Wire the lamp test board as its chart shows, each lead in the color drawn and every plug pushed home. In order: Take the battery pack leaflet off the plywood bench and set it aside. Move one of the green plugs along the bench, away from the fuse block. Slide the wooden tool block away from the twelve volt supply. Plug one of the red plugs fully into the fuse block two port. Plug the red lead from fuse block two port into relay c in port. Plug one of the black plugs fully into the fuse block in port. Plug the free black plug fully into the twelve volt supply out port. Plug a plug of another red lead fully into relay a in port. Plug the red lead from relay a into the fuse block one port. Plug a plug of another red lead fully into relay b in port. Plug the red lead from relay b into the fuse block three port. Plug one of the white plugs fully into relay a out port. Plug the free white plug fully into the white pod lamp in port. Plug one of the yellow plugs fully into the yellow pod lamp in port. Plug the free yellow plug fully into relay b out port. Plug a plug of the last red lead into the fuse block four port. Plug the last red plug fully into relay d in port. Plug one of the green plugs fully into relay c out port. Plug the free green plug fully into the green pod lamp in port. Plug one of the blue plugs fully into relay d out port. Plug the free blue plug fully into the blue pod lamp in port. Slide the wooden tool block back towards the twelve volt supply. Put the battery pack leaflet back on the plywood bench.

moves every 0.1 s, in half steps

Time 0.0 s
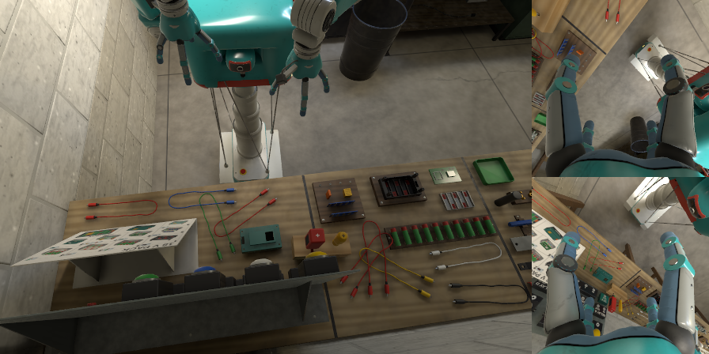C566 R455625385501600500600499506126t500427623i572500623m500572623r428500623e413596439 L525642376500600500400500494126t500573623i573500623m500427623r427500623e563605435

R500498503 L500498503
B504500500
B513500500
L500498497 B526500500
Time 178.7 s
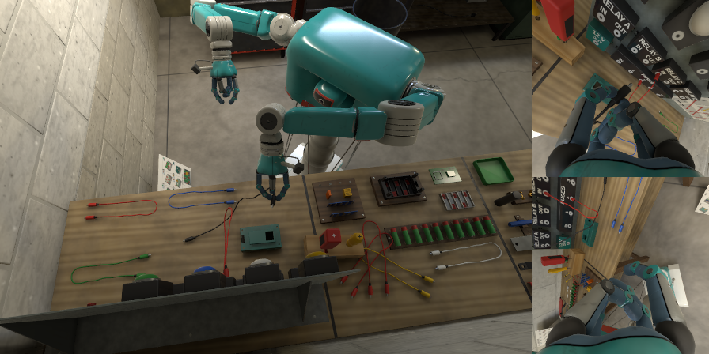C566 R470684402505577437534558574000t500522580i515500623m500493598r485500623e444672498 L507677313502574433502433426000t500478580i515500625m500507598r494500620e577630340

hold
hold
hold
hold
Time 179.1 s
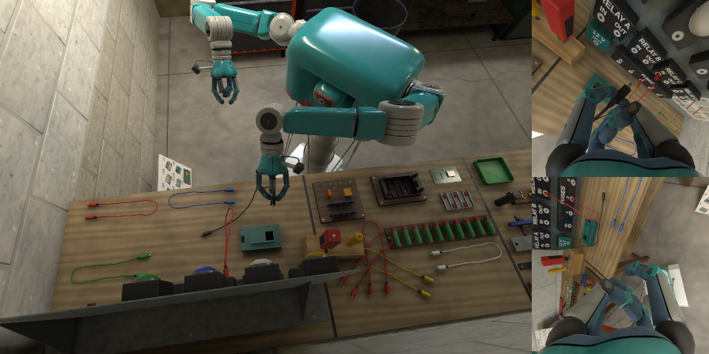C566 R470684402505577437534558574000t500522580i515500623m500493598r485500623e444672498 L507677313502574433502433426000t500478580i515500625m500508597r494500620e577630340

hold
hold
hold
hold
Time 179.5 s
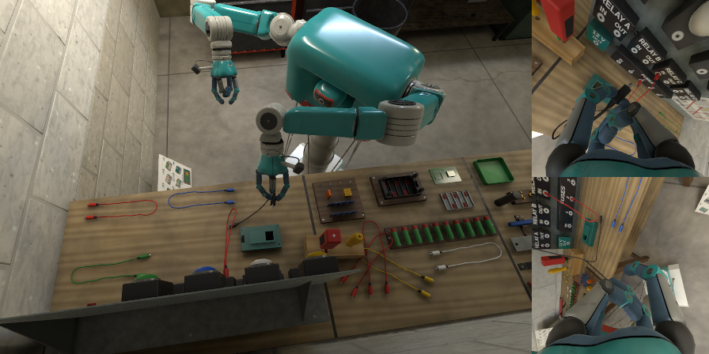C566 R470684402505577437534558574000t500522580i515500623m500493598r485500623e444672498 L507677313502574433502433426000t500478580i515500625m500507598r494500620e577630340

hold
hold
hold
hold
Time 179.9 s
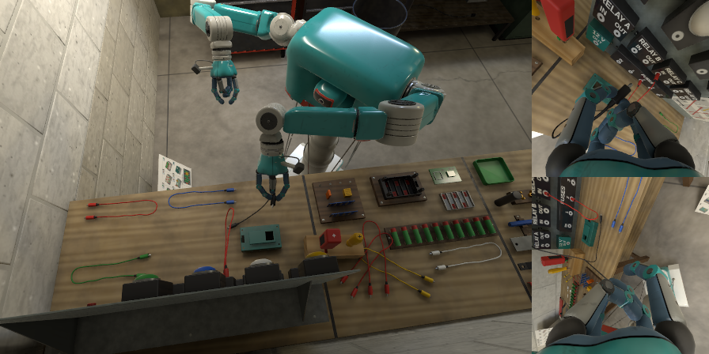C566 R470684402505577437534558574000t500522580i515500623m500493598r485500623e444672498 L507677313502574433502433426000t500478580i515500625m500508598r494500620e577630340

hold
hold
hold
hold
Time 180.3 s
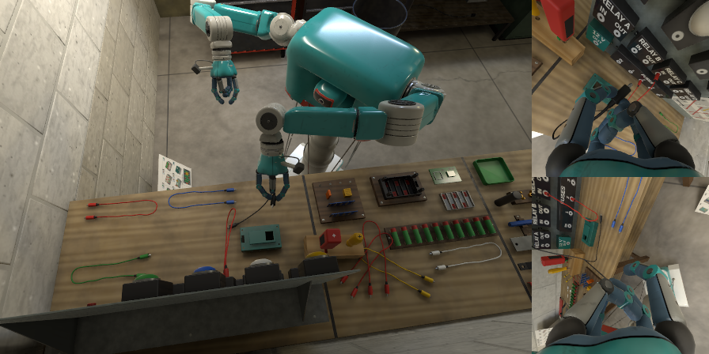C566 R470684402505577437534558574000t500522580i515500623m500492598r485500623e444672498 L507677313502574433502433426000t500478580i515500625m500508597r494500620e577630340

hold
hold
hold
L510474507496502501500
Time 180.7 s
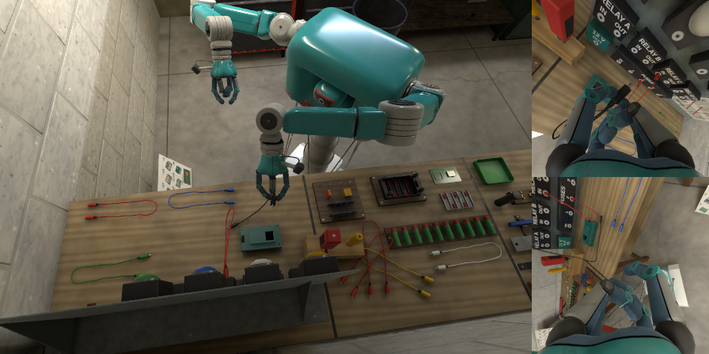C566 R470684402505577437534558574000t500522580i515500623m500493598r485500623e444672498 L507677313502574433502433426000t500478580i515500625m500507598r494500620e577630340

L519450513492504500500
L526426517487508502500
L531416517486510500500
L538414518483510500500
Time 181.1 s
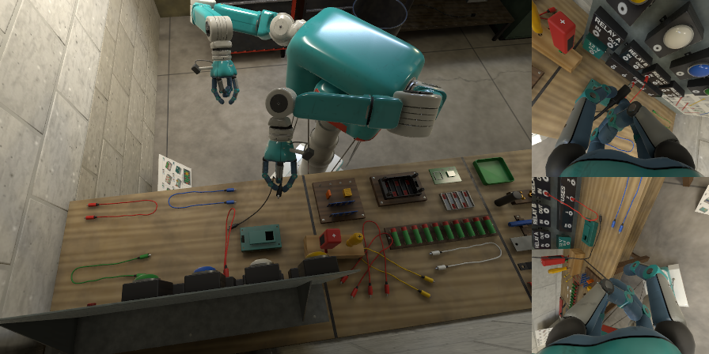C566 R470684402505577437534558574000t500522580i515500623m500493598r485500623e444672498 L511663315497569427498427431000t500478580i515500625m500508597r494500620e584622341

L545420519483510500500e552448512
L558430521486510500500e565450508
L571444519489510500500
L577458516490510502500
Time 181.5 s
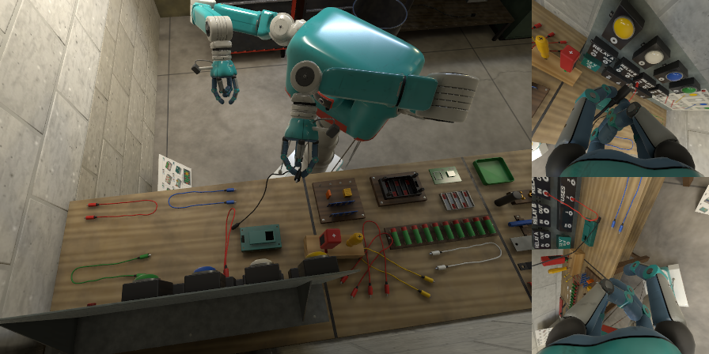C566 R470684402505577437534558574000t500522580i515500623m500493598r485500623e444672498 L523649319491560421493420440000t500478580i515500625m500507598r494500620e597611342

L575470517490510502500
L570478523492508500500
L561482532494508500500
L540486548497510500500
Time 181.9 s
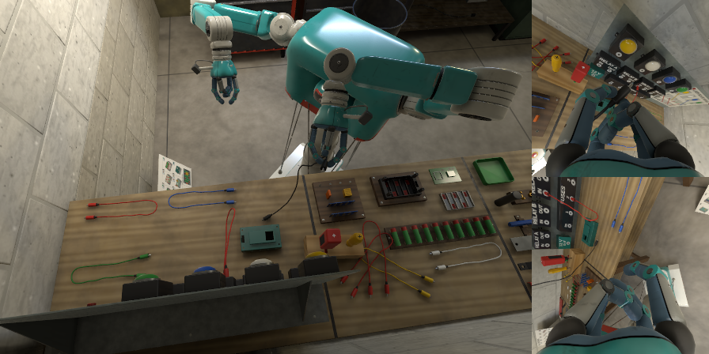C566 R470684402505577437534558574000t500522580i515500623m500493598r485500623e444672498 L538644324485555418490416446000t500478580i515500625m500508598r494500620e613607341

L518492559500510500500
L487496557500506500500
L462500544e458488529
L447500523
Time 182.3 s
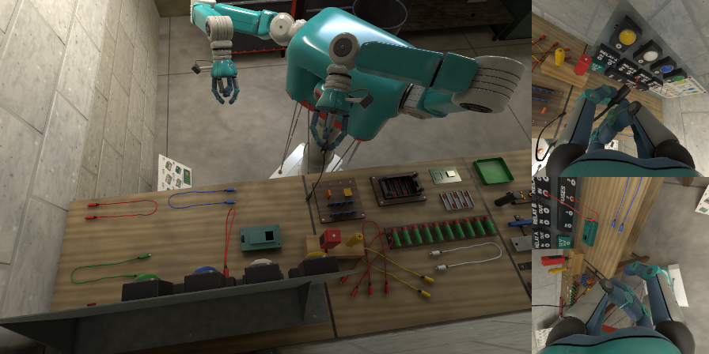C566 R470684402505577437534558574000t500522580i515500623m500492598r485500623e444672498 L536643335481554418488416447000t500478580i515500625m500508597r494500620e610605345

L439500505500496500500
L438502492500494500500
L438504487500494500500
L439506485500494500500
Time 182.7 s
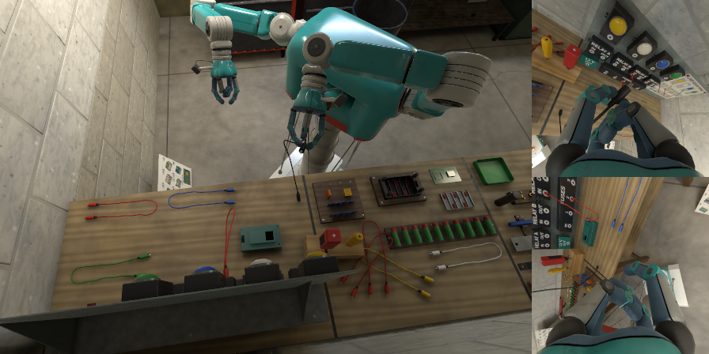C566 R470684402505577437534558574000t500522580i515500623m500493598r485500623e444672498 L523644334484555418489416446000t500478580i515500625m500507598r494500620e597607349

L440508481500494500500
L443510478503492500500
L445514477503492500500
L445516474503492500500
